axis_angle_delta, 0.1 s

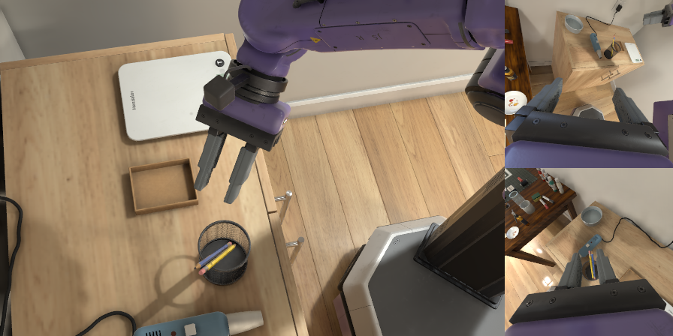R 374 -492 299, 70 11 -71, 14 -99 0, 30. L 480 35 321, 6 -77 -64, -90 -31 30, 94. Camera 612 -340 952, -39 -18 -90, -54 84 7

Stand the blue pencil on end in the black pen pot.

done
